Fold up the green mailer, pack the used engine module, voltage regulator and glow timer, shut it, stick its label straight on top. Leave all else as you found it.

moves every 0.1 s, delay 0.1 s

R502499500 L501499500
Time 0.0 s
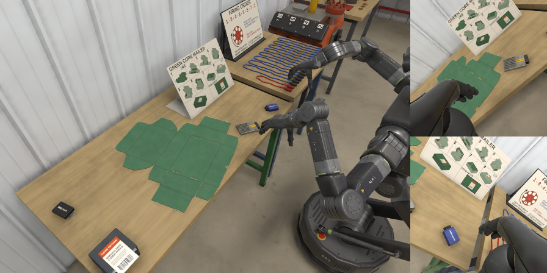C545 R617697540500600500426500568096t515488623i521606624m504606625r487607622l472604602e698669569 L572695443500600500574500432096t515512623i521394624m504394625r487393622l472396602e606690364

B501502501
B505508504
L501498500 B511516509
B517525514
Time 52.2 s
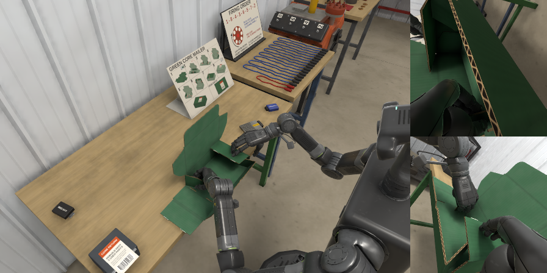C545 R545730447457590503411458481096t515491624i521606624m504603625r488602621l472601604e645740436 L493745420434573517466491406000t514463624i521450625m503452624r487453621l473453609e525726316

R512506484498520509500i500497501
R506505486499521506500i500496501
R499504489500522503500e503512465
R493502492500522501500i500496501e496506477
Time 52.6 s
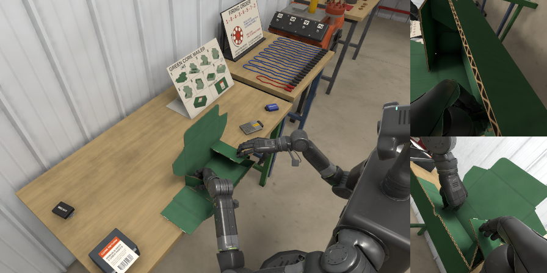C545 R547731442452586516414450509096t515491624i521603625m504602625r488602621l472601604e650748418 L493745420433573517466491406000t514462624i521450625m503451624r487453621l473453609e525726316

R490501495500522500500e489504483
R486500498500521497500i500497501e477502488
R483499502499519494500i500496501e467499496
R480497507497514490500i500495501e460492511
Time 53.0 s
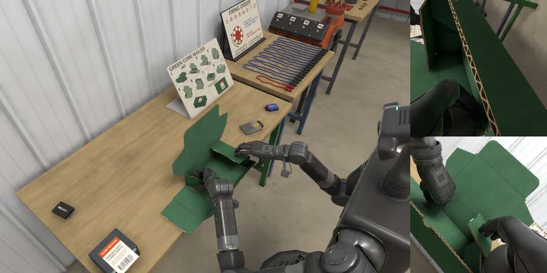C545 R543730441460587527418452532096t515491624i521601625m504602625r488602621l472601604e642749412 L493745420433573517466491406000t514462624i521450625m503451624r487453621l473453609e525726316

R478496512496508488500i500495501e458486526
R477497515496504489500i501495501e464482533
R479498514497502492500i501496501e474483531
R487499510498501495500i501496501e486488519
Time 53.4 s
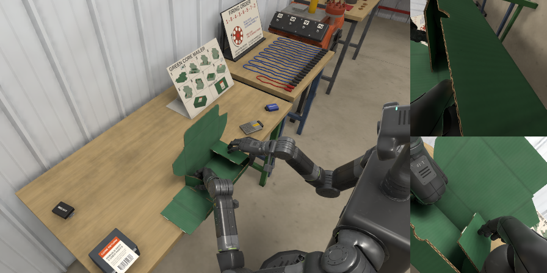C545 R535729446474593525415466541094t515490624i521596626m504602625r488602621l472601604e628742423 L493745420434573517466491406000t514462624i521450625m503451624r487453621l473453609e525726316

Ri500496501e495495508
Rt500503501i500497501
R499501501500500500500
Rt500504501
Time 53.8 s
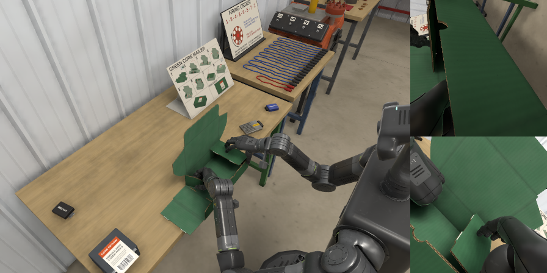C545 R534728447476594525415467541093t515490624i521593627m504602625r488602621l472601604e626741425 L493745420434573517466491406000t514462624i521450625m503451624r487453621l473453609e525726316

R496504501498498494500i500499500e494493513
R494508502494496486500t500504501e487481529
R499508502492490486500i500501500e495478537
R507507501491484491500e509486530
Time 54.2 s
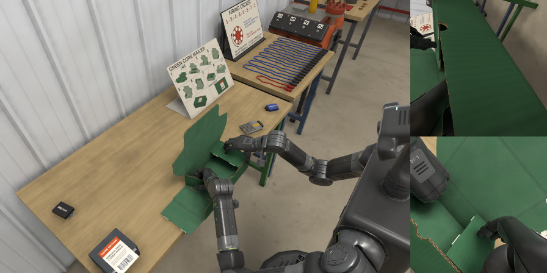C545 R534730447488598517408482534092t516492624i520595627m504603625r488602621l472601604e624735435 L493745420434573517466491406000t514462624i521450625m503452624r487453621l473453609e525726316

R513506500491479497500
R516505500491476500500
R513503503493475501500i500499500m501496501
R508502506496474500500
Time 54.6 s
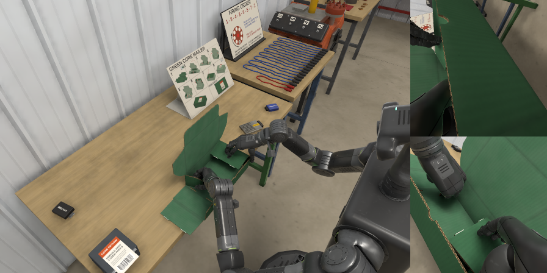C545 R540731447484599502401484504092t515494625i521596627m504605625r488603621l472601604e632734442 L493745420434573517466491406000t514462624i521450625m503451624r487453621l473453609e525726316

R504502509498474499500t500498500i501500500m501495501
R501501510499474498500t500499500r500498500l500499501
R498501509499475499500t500506500i500497500m500492501r500492500l500494503
R495501508499475499500t500511500i500492499m500487500r500487500l500490504
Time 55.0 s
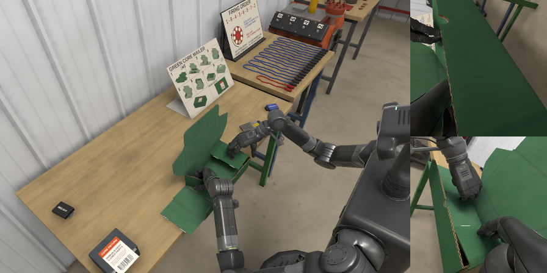C545 R540732450485599497405485473090t515494625i521596627m504602625r488600621l472599605e633728449 L493745420434573517466491406000t514463624i521450625m503452624r487453621l473453609e525726316

R492501507499476500500t500510499m500488500r500487500
R489501507499476500500t500509499i500493499m500488500r500489500l501492502
R488501506499477500500t500504500i500497500m500488501r500494500l500494501
R487501506499477500500t500505500i500496499m500495500r500496500
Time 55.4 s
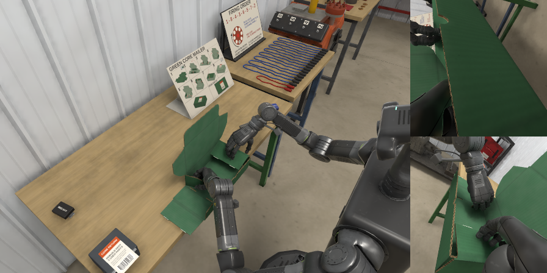C545 R537731452487599491420484443066t515506624i521587626m504588625r488585621l473587609e625722453 L493745420433573517466491406000t514463624i521450625m503452624r487453621l473453609e525726316

R487501506499477501500i500497500m500495500
R486501506500477501500t500507500i500497500m500499500
R490500504500484500500t500517499i499492500m500496500
R495500502500493500500t499500500i499500500m500499500
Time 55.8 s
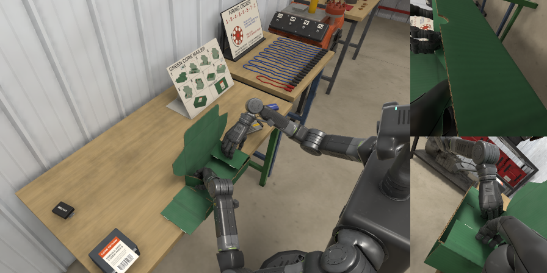C545 R532731454489598486440482422053t515515624i521582625m504584625r488584621l472586609e615713454 L493745420434573517466491406000t514463624i521450625m503452624r487453621l473453609e525726316

Rt500495500i500501500
Rt500492500i500502500
Ri500502500m499499501
Rt500499500
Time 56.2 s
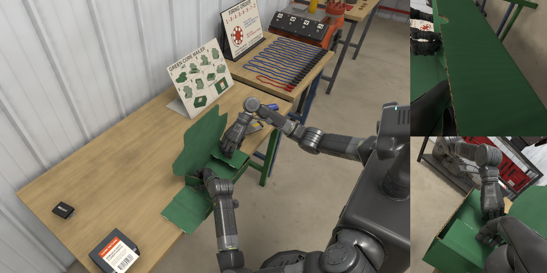C545 R532731454489598486441482421059t515510624i521583625m504584625r488584621l472586609e614713454 L493745420434573517466491406000t514463624i521450625m503452624r487453621l473453609e525726316

R499502500501500499500t500504500i500497500m500497500r500497500l500496500
R497509500504500497500t500510500i500490500m500491500r500491500l500491500
R495515500507500495500t500512500i500488500m500488500r500488500l500488500
R494517502510500493500t500507500i501500500m499500500r500493500l500497500
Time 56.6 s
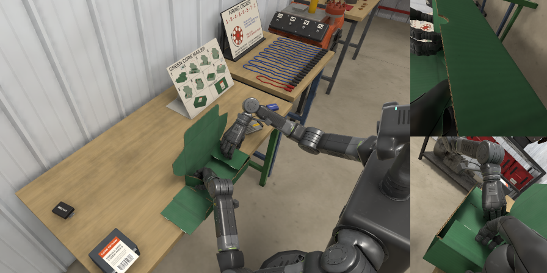C545 R531735454494600492441490420042t515518624i521575626m504576626r488574621l472575609e613713454 L493745420434573517466491406000t514462624i521450625m503451624r487453621l473453609e525726316

R492515505511500493500i500500499m500503499r500500501
R491515507511500495500t500503499r500503500
R492516508509501497500t500506499i499493500m500496500r500499500l500497500
R494514507505501498500m500495500
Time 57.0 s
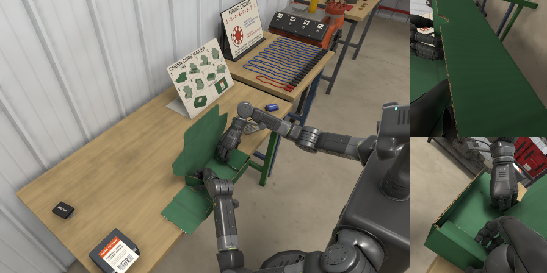C545 R528741457500600506440505420040t516522624i521576625m504578625r488574621l472576609e610710453 L493745420434573517466491406000t514462624i521450625m503452624r487453621l473453609e525726316

R496511506503500498500i500494500r500499500
R496509505502500498500t500504500i500495500m500497500r500499500l501497500
R497508504502500499500t500505499i500495499m500497500
R498505503502500499500t500507499i500494499m500497500l500497500
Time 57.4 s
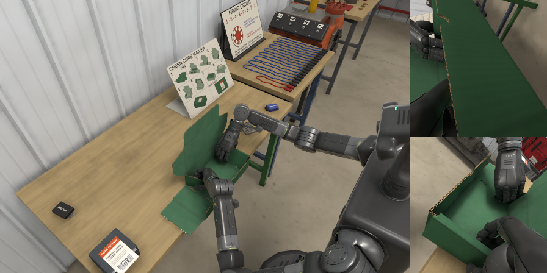C545 R527745459502600508440508420033t516525624i521572625m504574625r488573621l473572609e608709452 L493745420434573517466491406000t514462624i521450625m503452624r487453621l473453609e525726316

Rt499508499i500494499m500497500r500499500l500497500
R500500501501500499500t499508498i500495499m500497499
Rt500510498i500494499m500496499r500499500l500498500
Rt500510498i500493499r500498500l500498500
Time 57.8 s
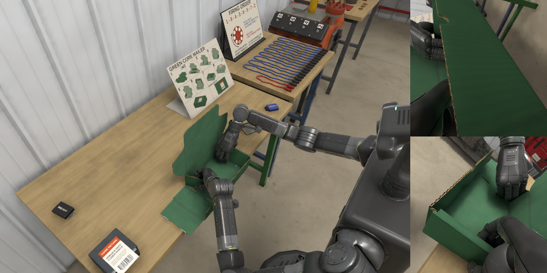C545 R527745460503599510440510420024t516529623i521567625m504569624r488572621l472569609e608709452 L493745420434573517466491406000t514463624i521450625m503452624r487453621l473453609e525726316

R499500500t500510498i500493499m500497500
R499500500t500512497i500493499m500497500r500498500l500498500
R499500500t500513496i500493498m500497500r500498500l500498500
R500499501497500503500t500515496i499493498m500497500l500497500
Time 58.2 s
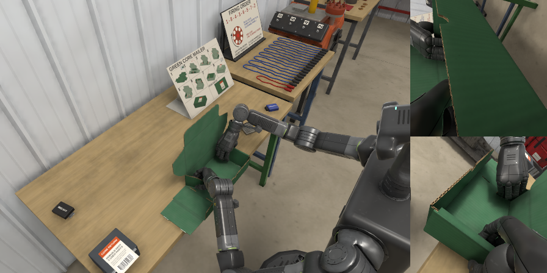C545 R528745460503599510440510420017t516532623i521563624m504566624r488569621l472567609e608709453 L493745420433573517466491406000t514463624i521450625m503452624r487453621l473453609e525726316

R501499502492500506500t500515495i499493498m500497499r500498500
R502498503488499509500t501516495m500497499r500498500l500498500
R501498502487499510500t501515495i500493499m500497500r500498499l500498500
R501498502487499510500t501515495i500492498r500497499
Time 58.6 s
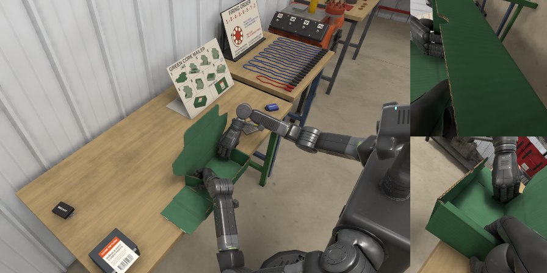C545 R528745461493600497441493420010t516537622i521561624m504563623r488567621l472564609e611711453 L493745420434573517466491406000t514463624i521450625m503452624r488453621l473453609e525726316

R501497502487499510500t501516495i500490497m500497500l500498500
R500498501t501517494i500489496m500496499r500499500l500498500
R498499499502500499500t501518493i500490496m500496499r500499500l500497500
R497499497509501494500t501519492i499489496m500496499
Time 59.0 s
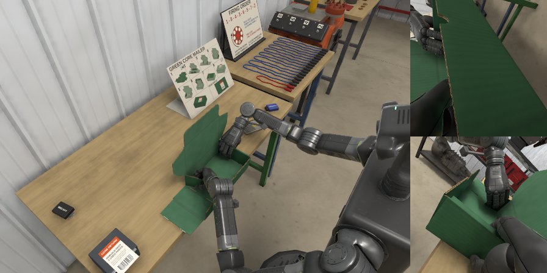C545 R529745462486598488442482420005t516539622i521558624m504560623r488565621l472562609e612712453 L493745420433573517466491406000t514463624i521450625m503452624r488453621l473453609e525726316

R497500496511501492500t501520492i499488496r500499500l501498499
R497501497508501493500t502521491i499487496m500496499r500499500l501498499
Rt502523490i499487495m501495499r500498500
R498501499501500499500t502525489i499486495
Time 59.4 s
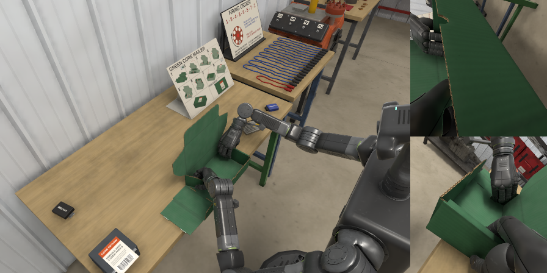C545 R529745462495600499440496420004t516539623i520557624m504558623r488564620l473560609e611711453 L493745420433573517466491406000t514462624i521450625m503452624r487453621l473453609e525726316

Rt502526488i500485494m500494498r500498500
Rt503527487i500484494r500498500
R499502499503500504500t503528486m500493497r500498500
R500502498508500511500t502524489i498486495m501494498
R501503498512500516500t501521491i499488495m501496498
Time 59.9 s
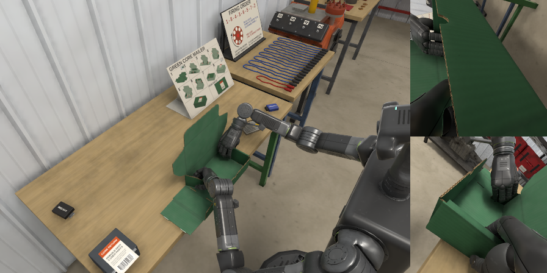C545 R529745462488599504440496420004t516539623i521557625m504558624r488561620l473559609e614714453 L493745420434573517466491406000t514462624i521450625m503452624r487453621l473453609e525726316

R501503498514500517500t501519492i499489496l500501500
R501503499514500517500t500517493i500490496m500496498
R501505499513500516500t500516494i500491497
R501506499511500515500t500515495
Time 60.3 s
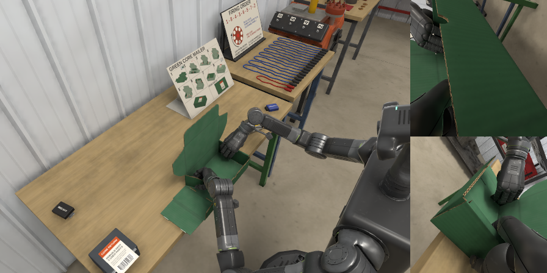C545 R529745462468593520441497419004t516539623i521558625m505559624r488561620l473560609e627723452 L493745420433573517466491406000t514462624i521450625m503452624r487453621l473453609e525726316

R501508499510500513500t500514495i499491497m500496498
R500510500510500512500l500501500
R501513500510499512500t501513495i499493497
R501516501508499510500t499507498i500497499m500499500
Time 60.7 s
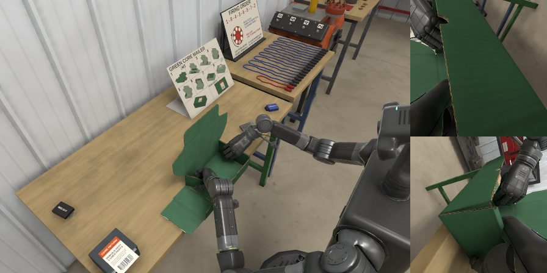C545 R528745461452582532441497419005t517537624i521557625m504558624r488561620l473561609e634728450 L493745419433573517466491406000t514462624i521450625m503451624r487453621l473453609e525726316

R502518501t498502499i501501500m500501500l500499500
Rt497501499i501503500m500503500r500501500l500501500
Rt498501499i500503500m500503500r500502500
Rt499500499i500503500m500503500r500503500l500503500
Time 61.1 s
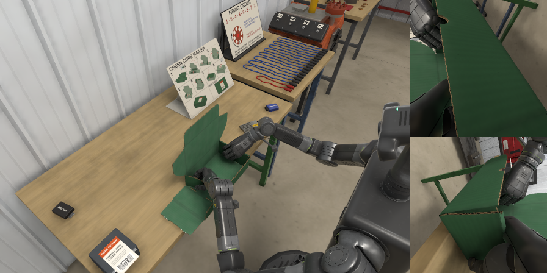C545 R528744461450579535440497420010t516534624i522559624m504560624r488561620l473562609e635728449 L493745419434573518466492406000t514462624i521450625m503451624r487453621l473453609e525726316

Rt499499500i500504501m500504501r500504500l500504500
Rt499494500i500505501m500505501r500505501l500505500
Rt499493500i500505500l500504500
Ri499503500r500501501l499503501
